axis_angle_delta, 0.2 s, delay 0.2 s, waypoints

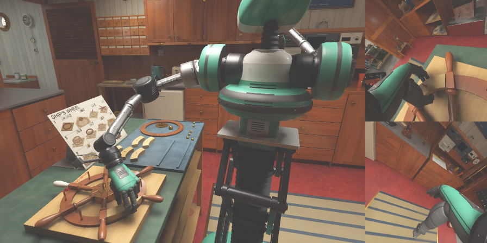R 596 14 471, 0 0 -100, 100 0 0, 96, tips 15 -12 123, 21 106 124, 4 106 125, -13 107 122, -28 104 102. L -441 355 57, 0 0 -100, 31 95 0, 42, tips 15 -18 124, 24 -75 125, 6 -75 125, -10 -41 63, -22 -40 56. Base. Camera -876 -70 558, 85 40 -34, 42 -91 -2

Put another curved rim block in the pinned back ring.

right position: 0.0 0.0 0.0; rotation: 0.13 -0.87 -0.47 0.1
left position: 0.0 0.0 0.0; rotation: 0.70 0.71 0.00 0.5; gripper: 4.2; thumb: 0.0 0.0 0.0; index: 0.0 0.0 0.0; middle: 0.0 0.1 0.0; ring: 0.0 0.0 0.2; little: 0.0 0.0 0.2
base: 0.0 0.0 0.0
